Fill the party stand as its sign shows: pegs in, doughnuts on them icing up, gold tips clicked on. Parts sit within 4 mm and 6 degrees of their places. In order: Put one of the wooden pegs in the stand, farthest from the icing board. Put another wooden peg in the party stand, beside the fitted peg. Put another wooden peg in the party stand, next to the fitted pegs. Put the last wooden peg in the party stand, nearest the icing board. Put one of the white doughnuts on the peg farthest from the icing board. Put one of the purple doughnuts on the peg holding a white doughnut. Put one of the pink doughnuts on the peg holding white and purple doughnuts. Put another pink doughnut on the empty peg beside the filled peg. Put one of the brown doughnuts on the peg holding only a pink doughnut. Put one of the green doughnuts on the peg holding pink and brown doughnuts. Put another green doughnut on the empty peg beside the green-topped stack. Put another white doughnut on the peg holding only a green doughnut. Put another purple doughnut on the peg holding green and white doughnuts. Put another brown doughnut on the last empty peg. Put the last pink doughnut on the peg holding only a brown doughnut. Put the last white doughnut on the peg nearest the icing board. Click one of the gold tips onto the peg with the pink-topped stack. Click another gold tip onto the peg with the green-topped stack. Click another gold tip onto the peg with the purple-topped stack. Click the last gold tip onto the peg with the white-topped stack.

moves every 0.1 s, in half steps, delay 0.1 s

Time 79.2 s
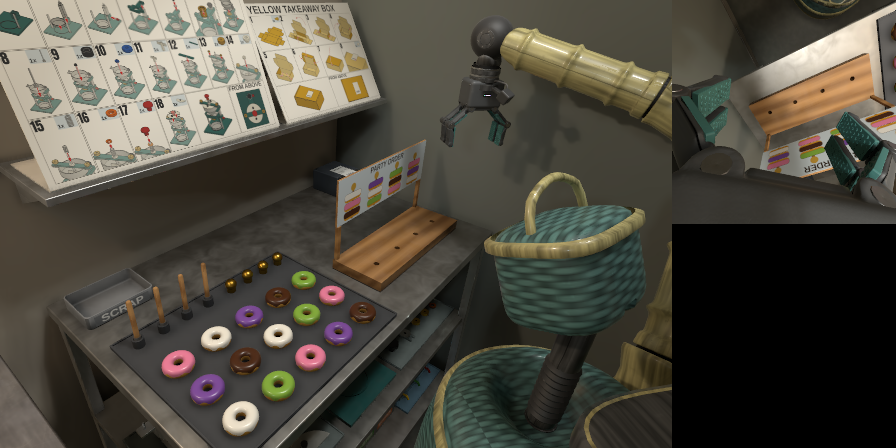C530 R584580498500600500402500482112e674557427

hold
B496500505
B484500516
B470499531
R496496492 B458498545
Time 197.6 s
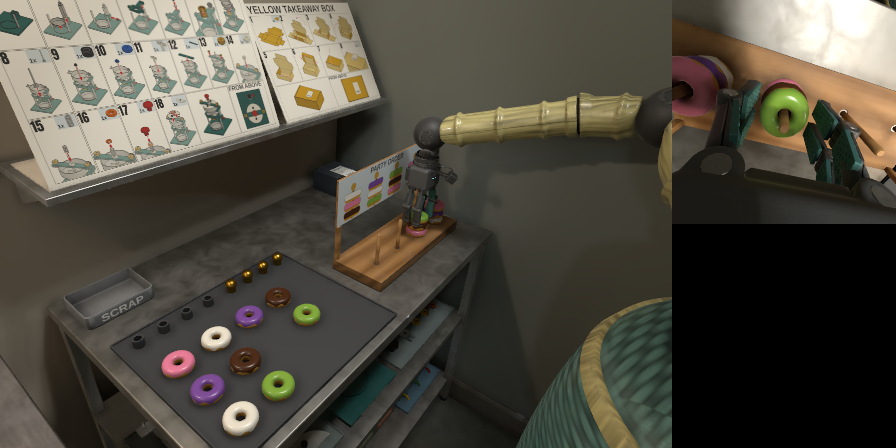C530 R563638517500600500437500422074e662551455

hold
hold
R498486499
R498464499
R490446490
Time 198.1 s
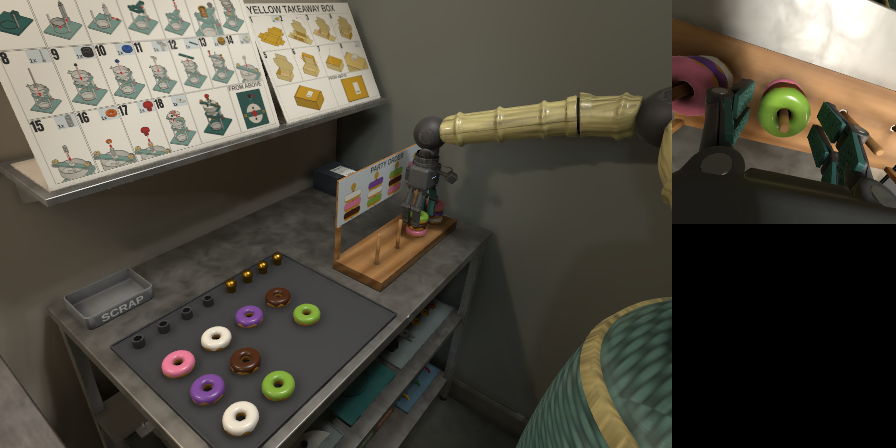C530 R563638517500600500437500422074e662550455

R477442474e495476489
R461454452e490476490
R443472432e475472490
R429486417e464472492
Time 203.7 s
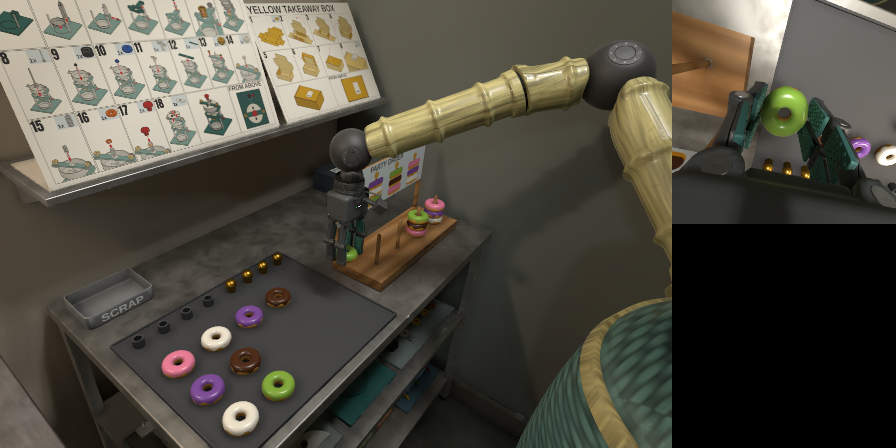C530 R513628459499600500437499423049e629532448

R567480578501498498500e565512510
R568488581e562516510
R568496583e559520510
R569500582e556520508
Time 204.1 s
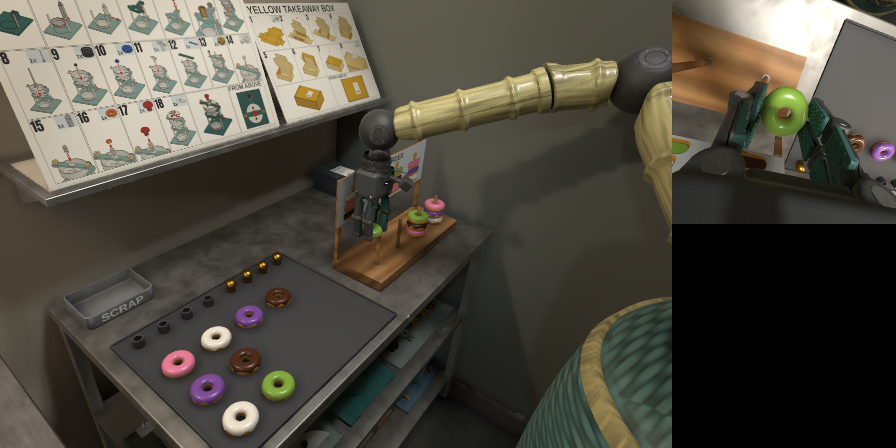C530 R529624476499600500437500422049e643535450

R566500577e550520506
R561498573e545518505
R550500561
R534500542
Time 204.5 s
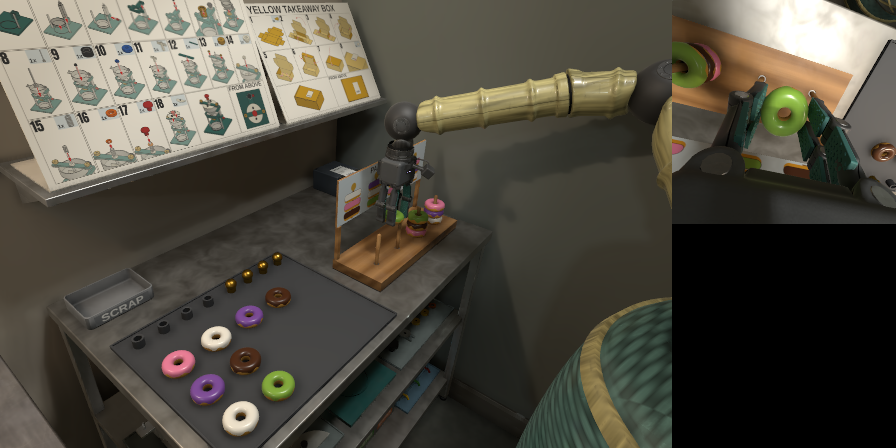C530 R542624492500600500437499422049e652539451

R520498524
R507498507
hold
hold
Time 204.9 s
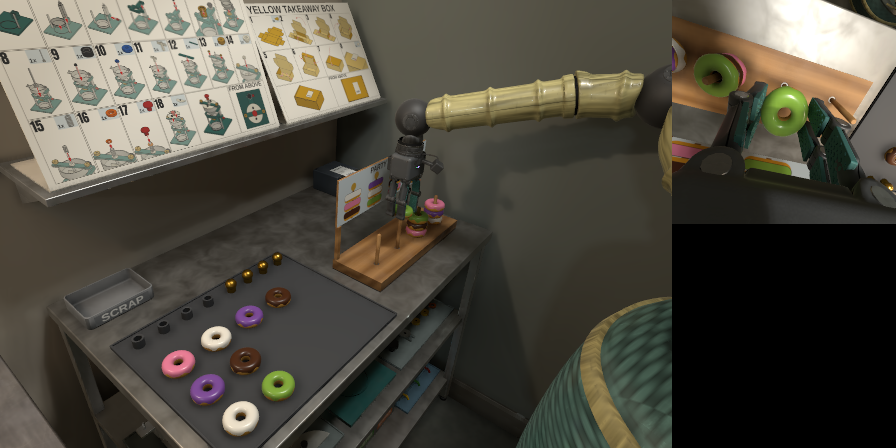C530 R547624498500600500437500422049e655540451

hold
R500512497
R498526496
R497538498e500518510
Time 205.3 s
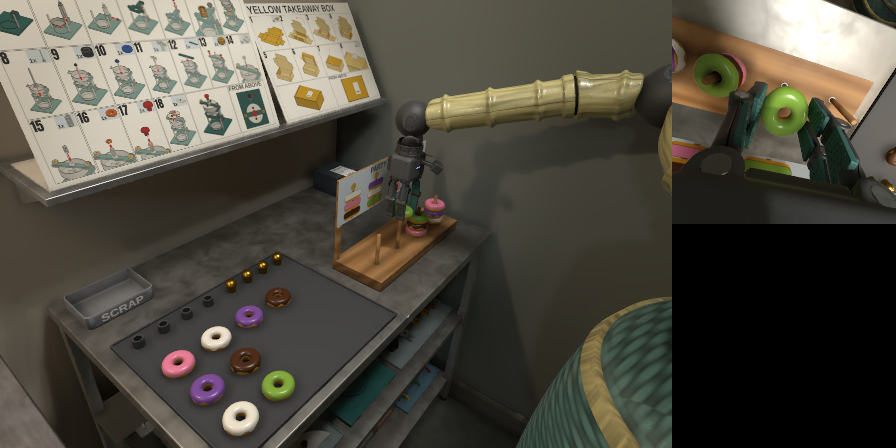C530 R547625498500600500437500422049e655540451

R498544499
R501556498
R501564498
R498564499e495528514
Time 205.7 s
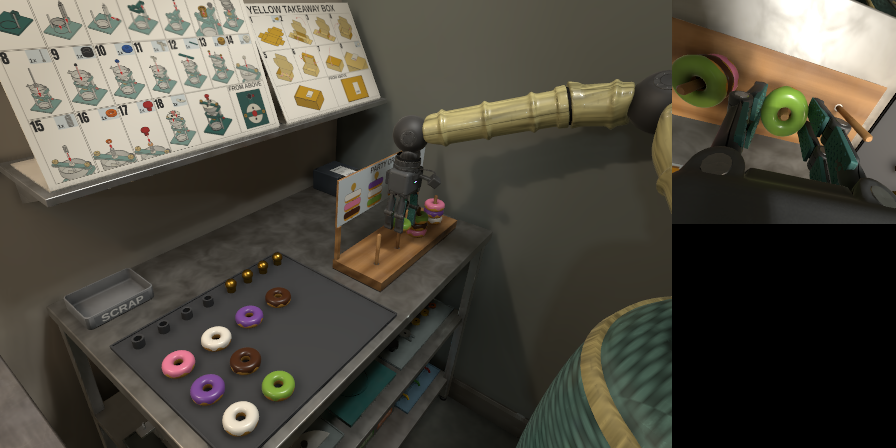C530 R547635497500600500437500422049e653544454

R498558499
R500544500
R501526498
R500512497
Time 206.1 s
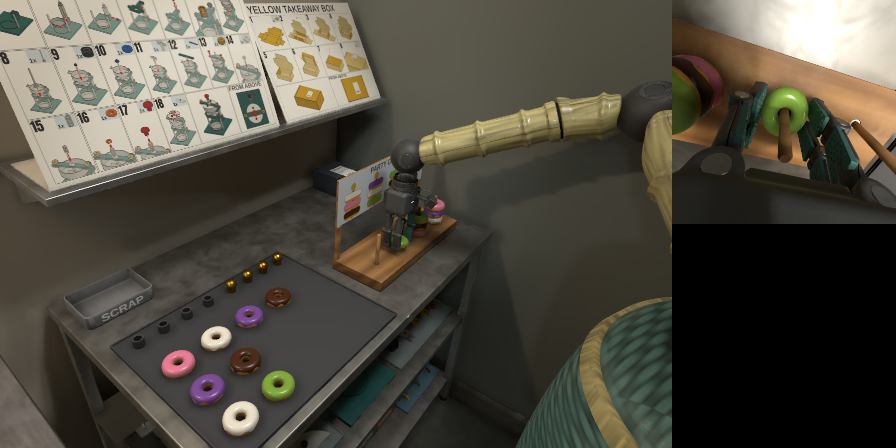C530 R547649498500600500437500422049e652549456

hold
hold
R500502500499500502525
hold
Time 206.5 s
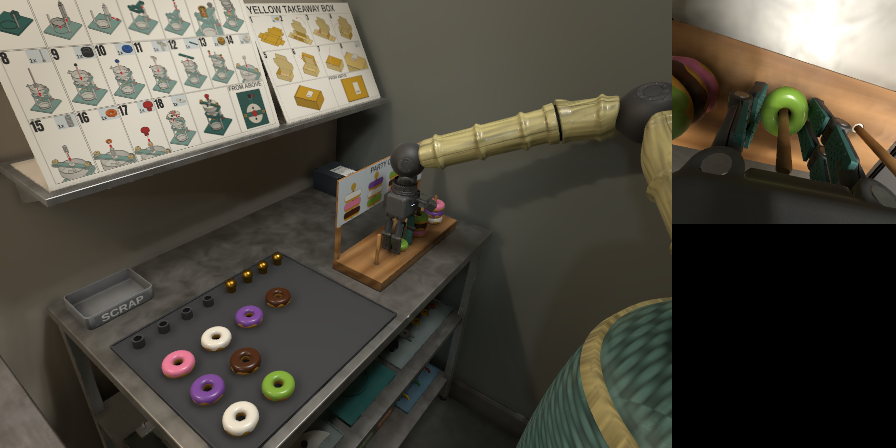C530 R547649497500600500437500422049e652549456

hold
hold
R498494499
R498474499
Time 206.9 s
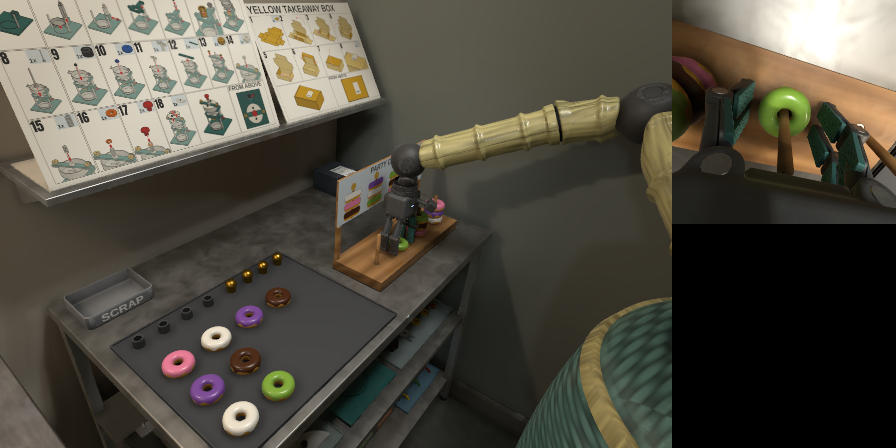C530 R547649497499600500437499422074e652550457

R500450500e507482490
R500424500e512474487
R498412496e510468483
R486420482e500466483
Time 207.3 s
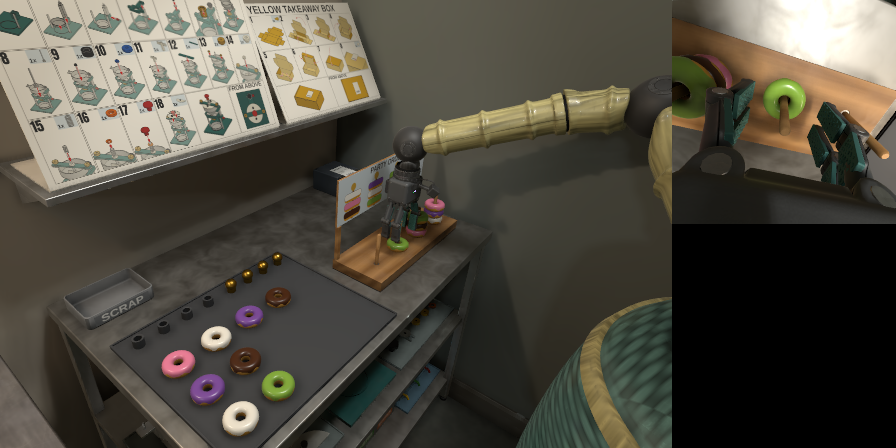C530 R547634497499600500437499422074e654544453

R473440466e486470485
R455462443e472470487
R440480422e459472488
R434490413e451474489
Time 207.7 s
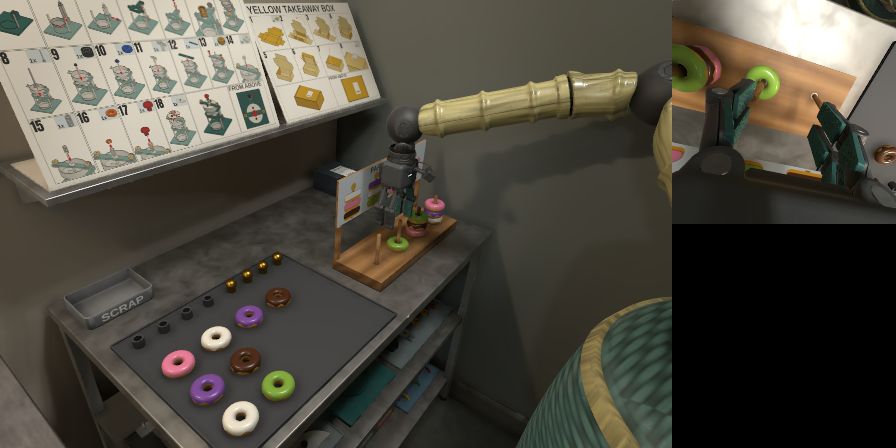C530 R538625485499600500437499422074e649537450

R433498412e447478491
R434500413500500500500e443480491
R434500413e439480488
R431500414e438480487
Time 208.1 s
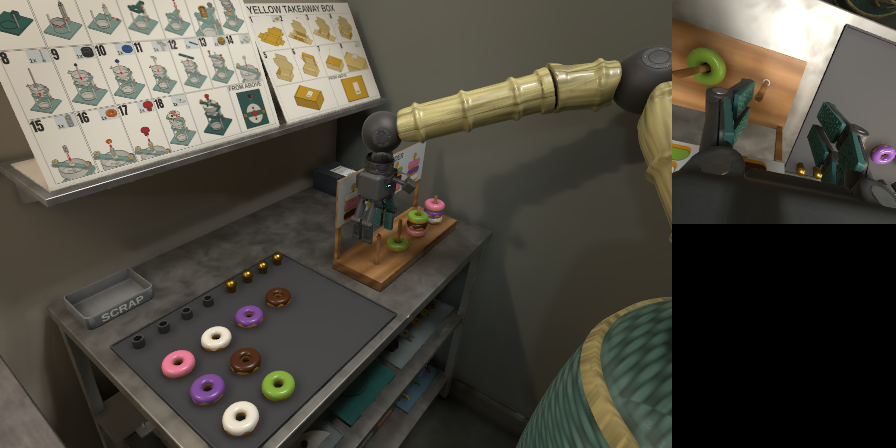C530 R525625469500600500437500422074e640533449

R430502415e433482487
R430506420e429488486
R424508423e423492484
R417512430e416498484
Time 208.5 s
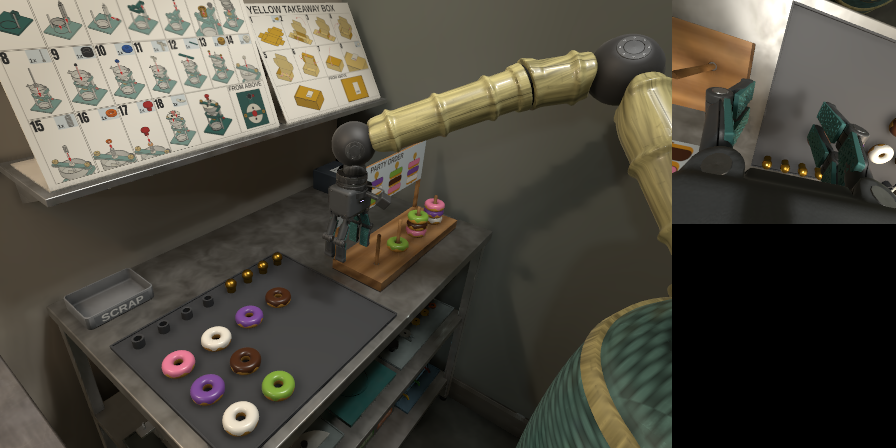C530 R507626449500600500437500422074e620529444

R413516435e410504485
R412520441e407508482
R411520446e406512479
R411524446500500500500e406516477
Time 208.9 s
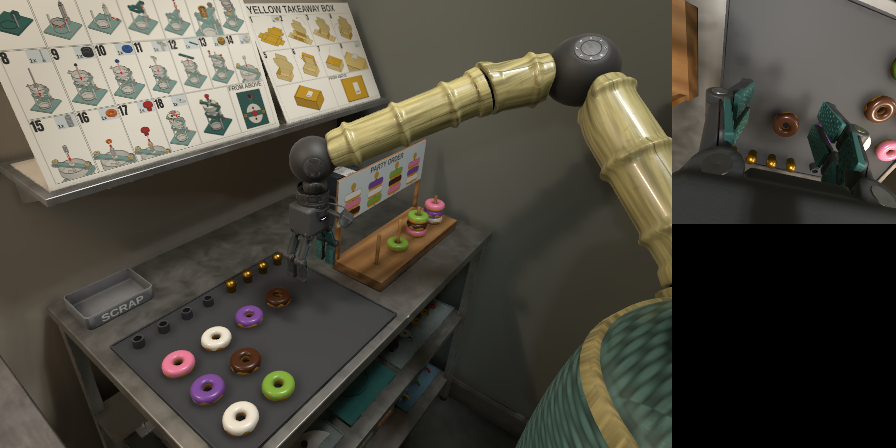C530 R489629437500600500437500422074e604529441

R410524447e407520475
R408522446e409522472
R408522446e411526470
R410524447e413528467
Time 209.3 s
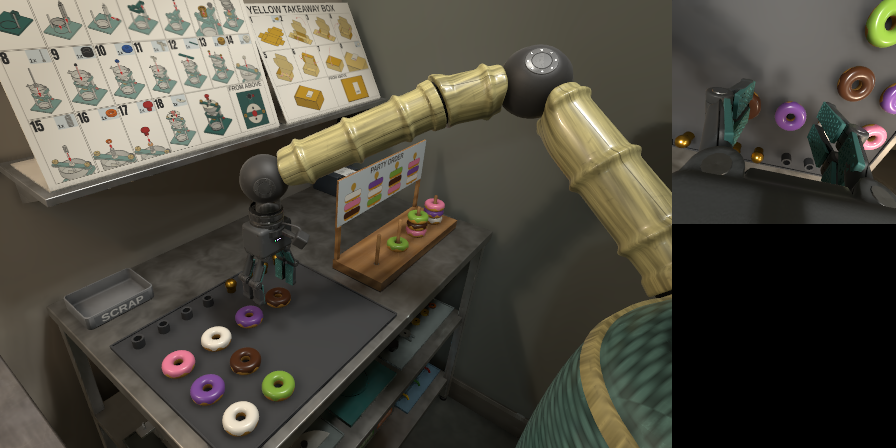C530 R469635425501600500437500422074e583534436

R411528449e415532464
R418532453e421534466
R430538460e432536471
R454536475
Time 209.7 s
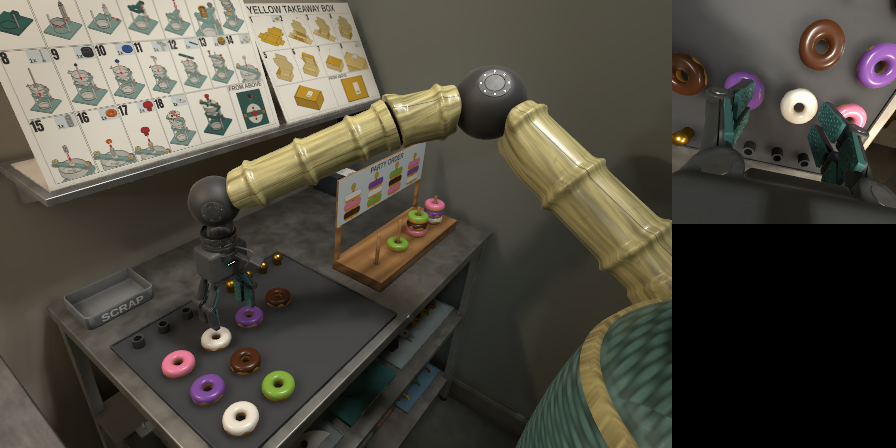C530 R450641414501600500437500422074e563541428

R479532488
R494516498
hold
hold
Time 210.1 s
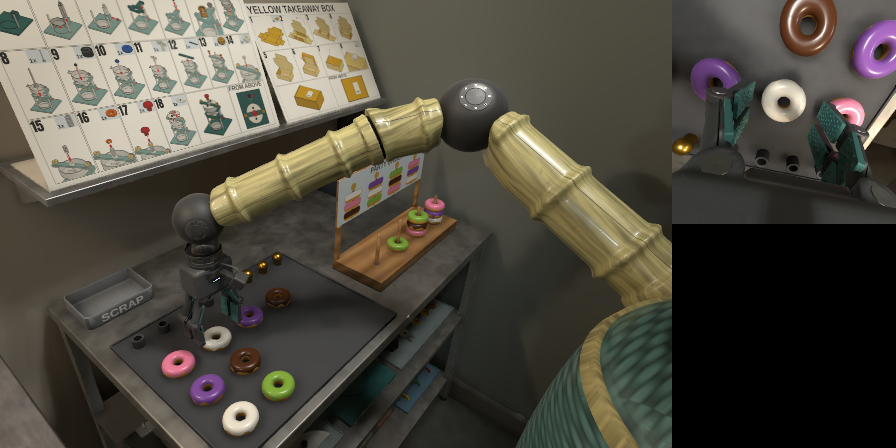C530 R445647412500600500437500422074e556545425

hold
R502518501
R502536501
R500540500e493522507
R500532500
